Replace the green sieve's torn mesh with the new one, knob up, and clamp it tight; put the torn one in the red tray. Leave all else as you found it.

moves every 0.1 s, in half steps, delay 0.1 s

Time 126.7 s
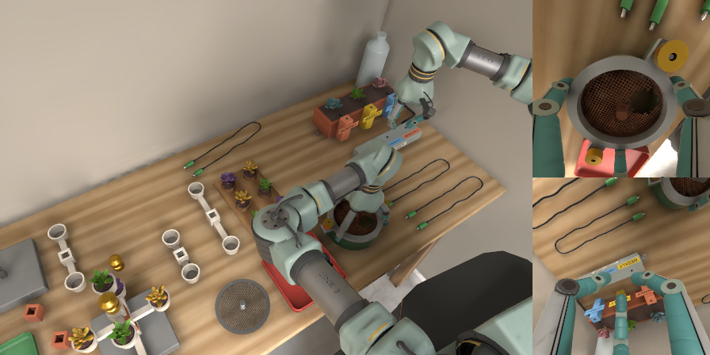C553 R595683436499600500407500538033t500475647i521512646m479512646e655630397 L564718381500600500599500487141t500580647i567460647m434460647e510661336

Lt500503499i502498500m497498500
L500496498500500500500t500507497i507496497m493497497
L499488496i507497497m492497497
L499476496t500504498
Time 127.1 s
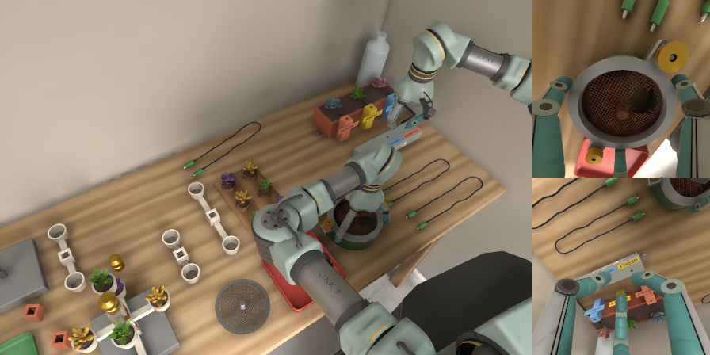C553 R595683435499600500407500538033t500475647i521512646m479512646e655630397 L564718381500600500599500488142t500585645i571457646m429457646e510661336

L499454496500502500500m497500498
L500436498
L500432498i501500500
L501442496m499500500
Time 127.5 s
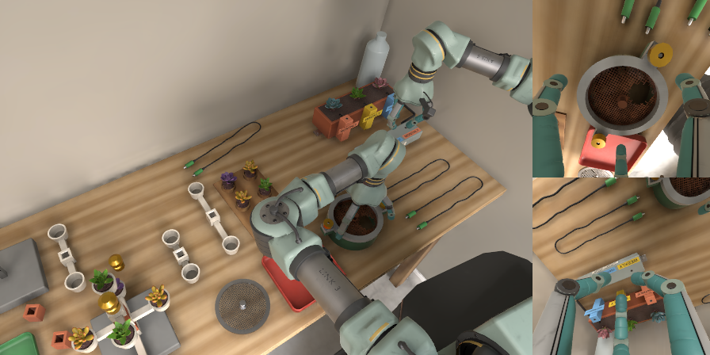C553 R595683435499600500407500537033t500475647i521512646m479512646e655630397 L564710381500600500599500487142t500588644i575456644m425457644e510657336

L499464496
L500480498
hold
hold
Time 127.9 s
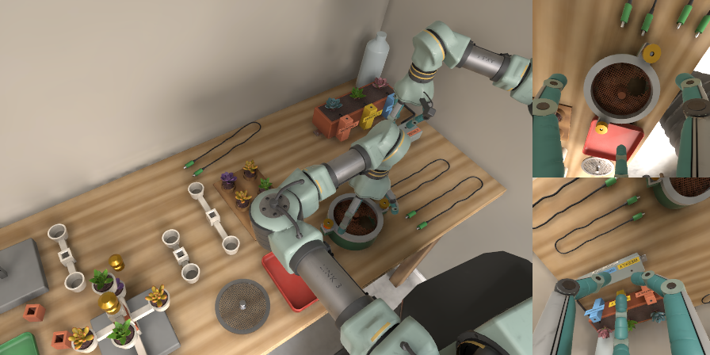C553 R595683435499600500407500538033t500475647i521512646m479512646e655630397 L564704381500600500599500487142t500588644i576456644m424456644e509651337

hold
L501482496t500492503i493505503m506503503
L499466496500502500500t500486503i488508503m511506503
L495448495500510500500m511506502
L488444492500522500500i490506501m509505501e491466498
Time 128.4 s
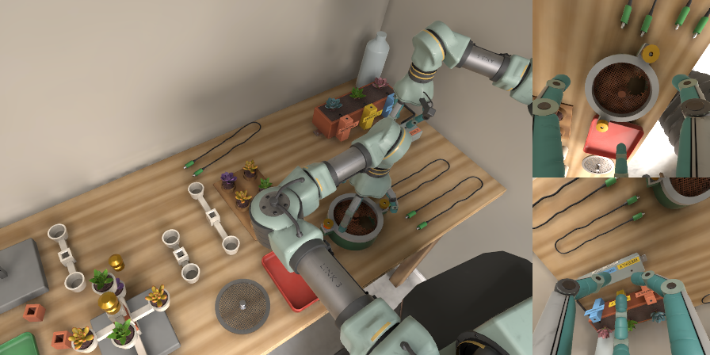C553 R595683436499600500407500538033t500475647i521512646m479512646e655630397 L564702381500600500599500487142t500581646i570459646m429459646e509650338

L481456490500534500500t500499500i490506500m510506500e484472491
L477476487500542500500t500500499i490505500m510506500
L475494487500546500500t500493500i491505500m510506500
L475498487500546500500t500490500i490505500m510506500
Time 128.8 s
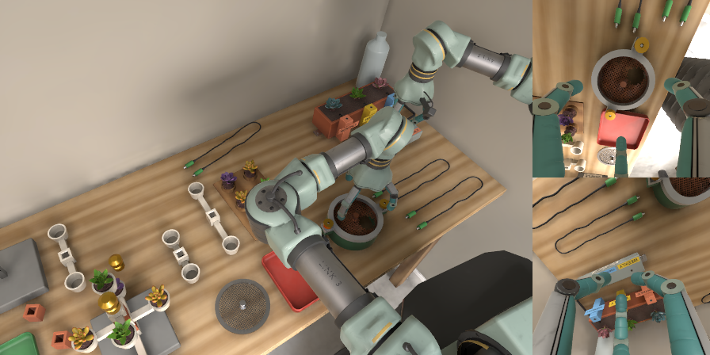C553 R595682436499600500407499538033t500475647i521512646m479512646e655629397 L562694380500600500595500470123t500574647i557467647m442466647e507644337

L475498487500546500500t500489500i490506500m510506500
R501496494 L475496487500546500500t500491500i490506500m510506500
R498500482500496500500 L477498487500546500500t500492500i490506500m510506500
R493504467500490500500 L477498487500546500500t500492500i490506500m510506500
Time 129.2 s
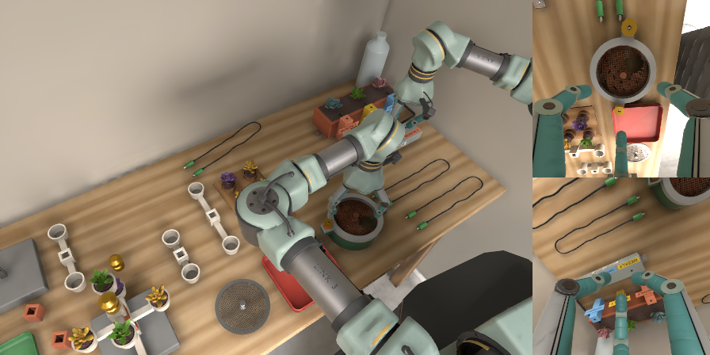C553 R595683435499600500407500538033t500475647i521512646m479512646e655630397 L557694378500600500583500444097t500563647i546473647m453473647e503641334

R487512439500480500500 L477498487500546500500t500491500i490506500m510506500
R482518414500472500500 L475496489500546500500t500490500i490506500m510506500
R477524390500464500500 L475496487500546500500t500490500i489506500m511506500
R474528379500460500500 L475498487500546500500t500489500i489506500m511506500e485492487
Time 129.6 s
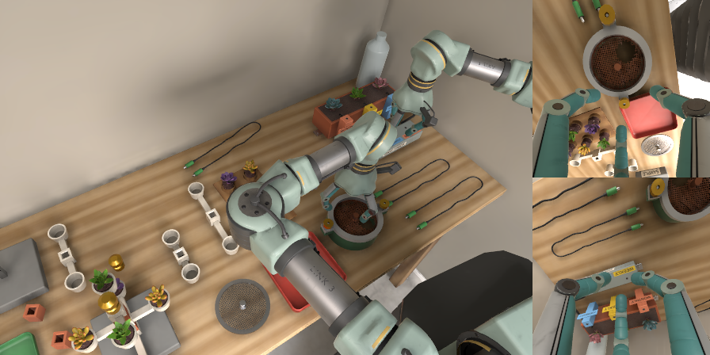C553 R593685427499600500404500528033t500475647i521512646m479512646e658631398 L553694376500600500564500423073t500552647i535480647m464480647e499638331

R473530373500458500500 L475498487500546500500t500488500i490506500m511506500e485498487
R471530373500458500500 L477498488500546500500t500488500i495503500m505503500e485496485
R473526381500462498500 L477498488500544500500t500488500i496502500m505503500
R477522392498466498500 L479498488500540500500t500488500
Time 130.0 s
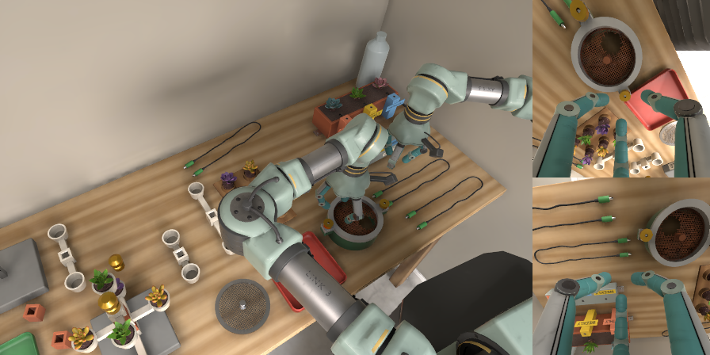C553 R588690406500600501400500504033t500475647i521512646m479512646e658636398 L548694374500600500540500409046t500538647i524486647m476486647e496637328

R484518413498472498500 L483498489500532500500t500498499i494503498m505503498
R489514439498480500500 L491496494500522500500t500492497i487508494m513507494
R493506467 L495496497500512500500t500498499i498501499m502501499
R499502486500496500500 L500498498t500490498i492505497m509505497
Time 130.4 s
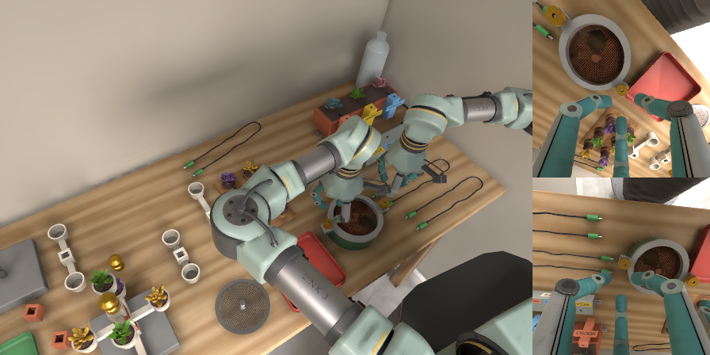C553 R584694390500600500401500486033t500475647i521512646m479512646e654638398 L545694373500600500520500402032t500529646i518489645m481489645e493635325

Lt500485495i487508493m513508493
Lt500502501i504498502m496498502
Lt500505503i510494504m490494504
hold
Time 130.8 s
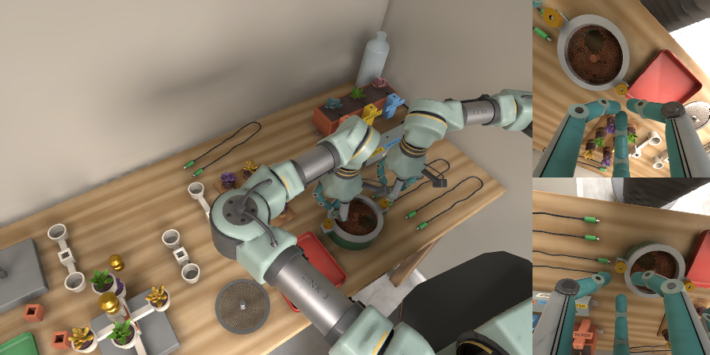C553 R584694389500600500401500484033t500475647i521512646m479512646e653639398 L545695373500600500518500402007t500517642i508496641m492496640e493635325

hold
R500496498
hold
R499496496
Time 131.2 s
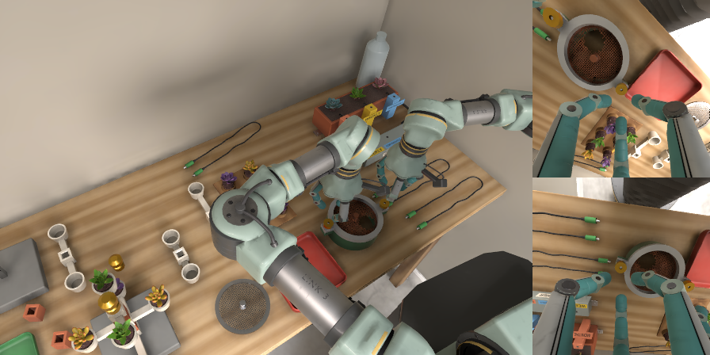C553 R584694389500600500401500484033t500475647i521512646m479512646e653639398 L545695373500600500518500402034t500525647i521488647m479488646e493635325

hold
hold
R500498498
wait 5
R502506498 L502506498
R504514497 L502514498
R504524499 L502524498
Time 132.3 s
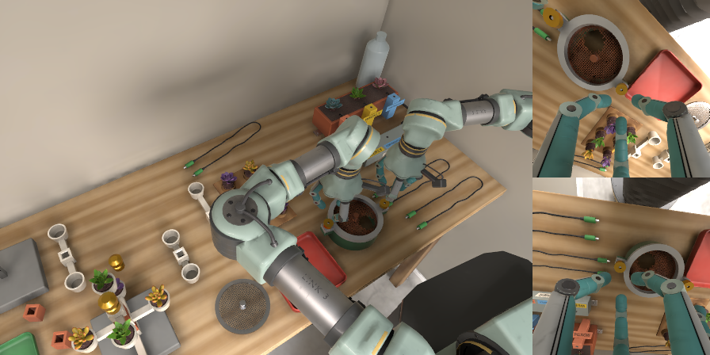C553 R583694388500600500401500484033t500475647i521512646m479512646e653639398 L545695373500600500518500402034t500525647i521488647m479488646e493635325

R504526499 L502526498
R502528500 L502526498
R502526498 L503526495
R504528497 L504526497500502502500
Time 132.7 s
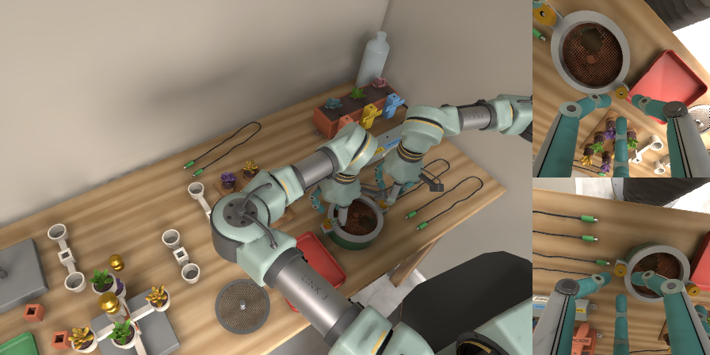C553 R584699389500600500401500484033t500475647i521512646m479512646e653642397 L545699373500600500518500402034t500525647i521488647m479488646e493638325

R504526497500500502500 L504528497
R502526500 L502528498
R502526500 L502528498
R502528498 L500526498
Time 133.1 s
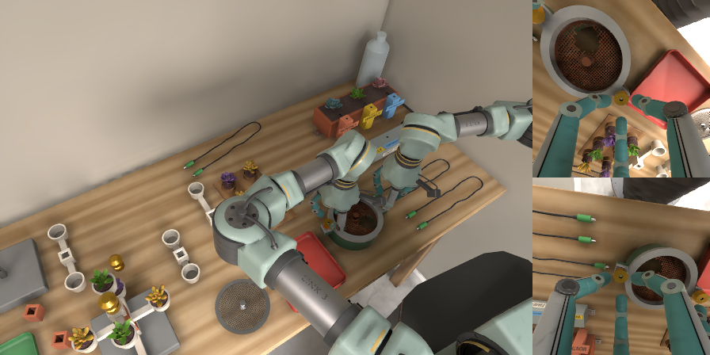C553 R584704388500600500401500484033t500475647i521512646m479512646e654646397 L545705373500600500517500402034t500525647i521488647m479488646e494641326

R502528498 L500526498
R502526498 L500524498
R502522498 L502522498
R502514498 L502514498
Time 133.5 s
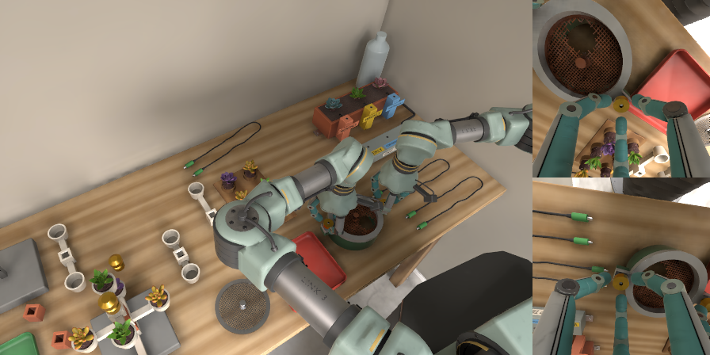C553 R584710389500600500401500484033t500475647i521512646m479512646e654649397 L545710373500600500517500402034t500525647i521488647m479488646e494644326

hold
hold
hold
R500498498500498500500t500504500i497498500m503498500 Lt500495500i496502500m503502500
Rt500505500 L502498498502498500500t500494500m504502500
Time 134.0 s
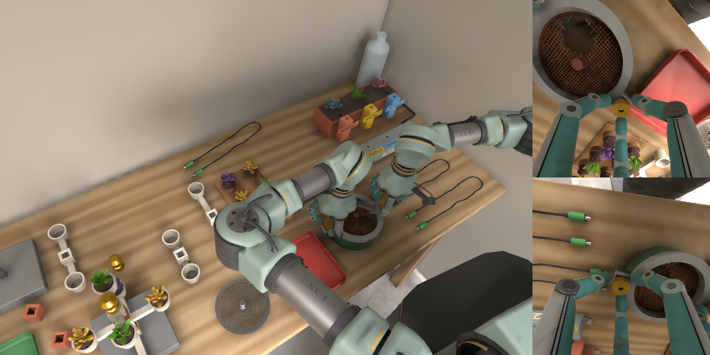C553 R584712389500600500401500484033t500475647i521512646m479512646e654651397 L545712373500600500517500402034t500525647i521488647m479488646e494645326

R500498498500496500500t500505500i496498500m504498500 L502498498502496500500i496503500
R502498498500494500500t500505500i496498500m504498500 L502498498500494500500t500494500i496503500m504502500
R502500498500490500500t500505500i496498500m504498500 L500500498500490500500t500494500i496503500m504502500
R502500498500486500500t500501500i496498500m504498500 L502500500500486500500t500499500i495502500m501501500e502518500
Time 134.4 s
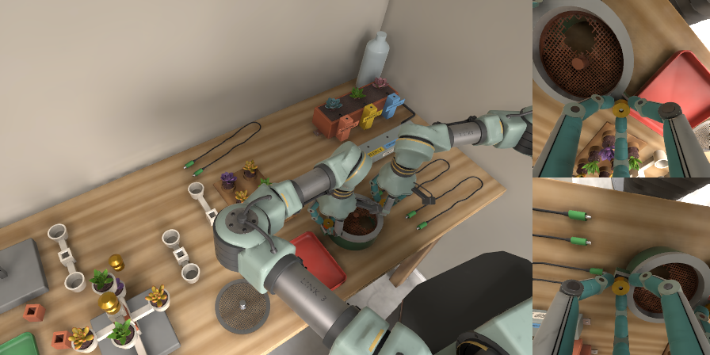C553 R584712389500600500402500482025t500480647i518510646m482510646e654651397 L545712373500600500519501402024t500519647i517490647m482489646e494646325

R502500500500474500500t500501499i500499500m500499500 L500500500500474500500t500496498i495502498m504503498
R500500500500462500500t500507496i493495496m508496496 L502500500500462500500t500490495i488506494m511507494
R500500500500444500500t500514494i486491492m515492492 L500500498500444500500t500483491i482510488m518511489
R500498500500426500500t500517492i481489488m521489488 L502500498500426500500t500487494i486508492m513509493
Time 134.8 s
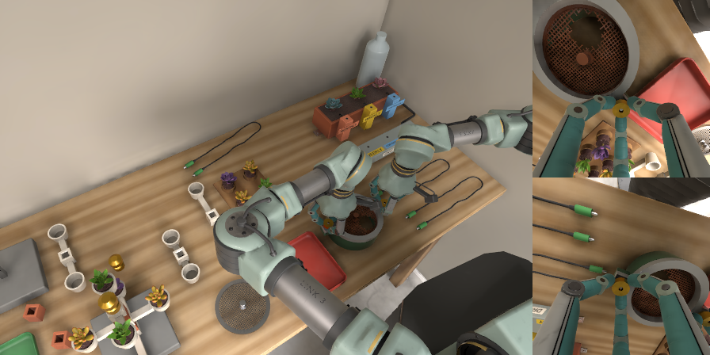C553 R584712388500600500405500468021t500481646i516509646m483509647e654650397 L545712373500600500532500405021t500518647i516491647m484490646e494648325

R500496498500402500500 L500498498500402500500t500486493i485508491m515509492
R500496498500384500500 L502498500500384500500t500489495i486508493m513508494
R500496498500374500500i482491490 L502498500502374500500t500488494i485508492m514508493e505542495
R500496498500370502500 L502498498502370500500t500488495i486508493m513508494
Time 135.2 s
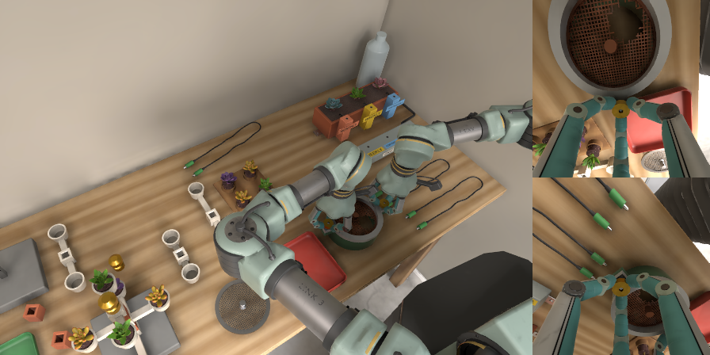C553 R584712389500600500434500425018t500483646i515508645m484509646e653645397 L545712373500600500576500435020t500517646i515491646m484491646e494652325

R500496498500370502500 L502498498502370500500t500487494i485509491m515509492
R499496496500370500500 L502498498500370500500t500486493i483510489m517510490
R499496496500370500500 L502498498500370500500t500484492i480511488m519511489
R499496496500370500500 L502496498500370500500e506516501
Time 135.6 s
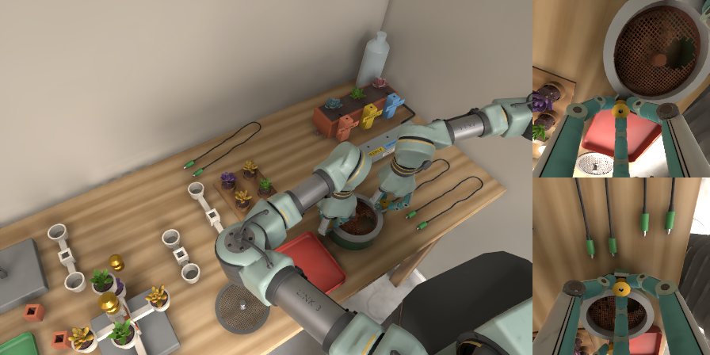C553 R584712389500600500507500400019t500483646i515508645m485509646e653639398 L545712373500600500600500508019t500517646i515491646m484490646e495659324

R500496498500368500500 L502496498500370500500e502504502
R500496498500368500500i481491489m519488488 L502496498500370500500t500487494i483510491m515510492e500498502
R502494498500368500500 L502496498500368500500t500490495i486508492m512508493e500498502
R501494496500370502500 L502496498500368500500m512508494e500500500
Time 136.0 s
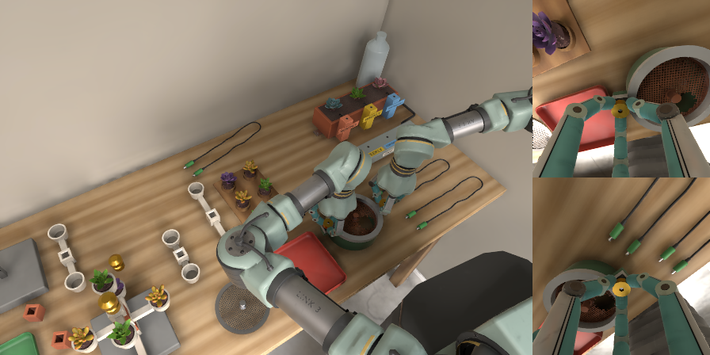C553 R584712389500600500576500435018t500483646i515508646m485510646e651634397 L545712373500600500565500576019t500516646i516491646m485490646e496660324

R501494496500370502500 L502496498500368500500t500489495i485508492e500500500
R502494498500370500500 L502494498500370500500e502502502
R502494498500370500500 L502496498500370500500e502506500
R500494498500370500500 L502496498500370500500e502502502
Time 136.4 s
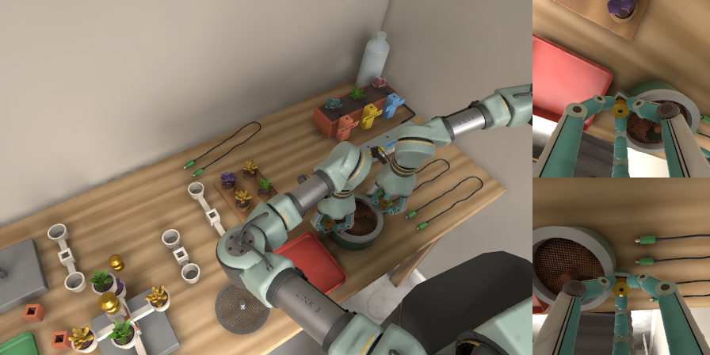C553 R584712389500600500600500507018t500483646i515509646m484509646e650629397 L545712373500600500492500600020t500517646i516491646m485490646e496660324

R502496498500368500500 L500496498500368500500m512509493e500500500
R502496498500368500500 L502496498500368500500e500500500
R502496498500368502500 L502496498500368500500e502502502
R502494498500370502500 L502496498500368500500t500487494i483509490m514510492e503498504
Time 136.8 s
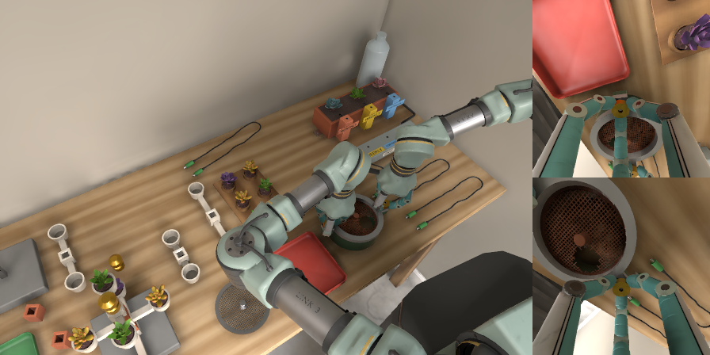C553 R584712389500600500565500576018t500483646i515509646m484509646e648625396 L545712373500600500423500564020t500517646i516491646m485490646e496661323

R502494498500370500500 L502496498500370500500t500489495i485508492m512508494e503500504
R502494498500370500500 L502494500500370500500e502504502
R502494498500370500500 L502494500500370500500t500488495i484508492m513509493e502502502
R502496498500376500500 L502496500500376500500t500489495i485507492m512508493e500496502
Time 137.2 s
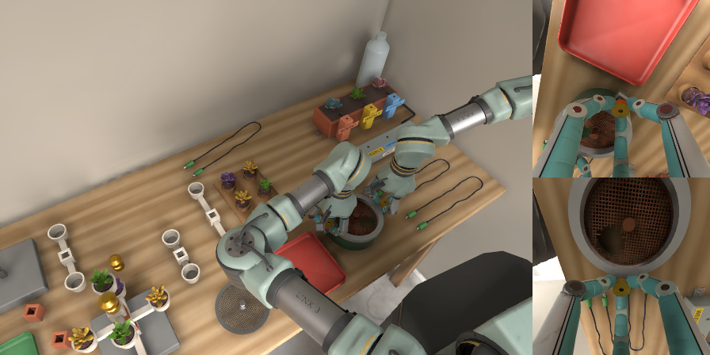C553 R584712389500600500492500600018t500483646i514509646m484509646e647621396 L545712373500600500400500491020t500517646i516492646m485491646e496661323

R501496496500412500500 L502496498500412500500t500487494i483509491m514509492
R501496496500454500500 L502496498500454500500t500485493i481510490m516510491
Lt500488494i485507492m512508493
Ri482491490 Li484508492m513508493
